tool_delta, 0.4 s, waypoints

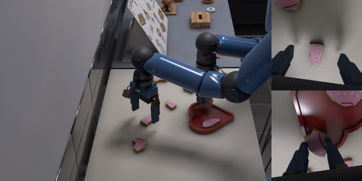R 196 959 1348, 0 100 0, -72 0 -69, 38. L -23 965 1280, 0 100 0, -66 0 75, 94. Base. Camera 1014, -3 56 83, 100 6 0

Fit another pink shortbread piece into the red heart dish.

R500501504500500500497 L493500511500500500460 B500500500
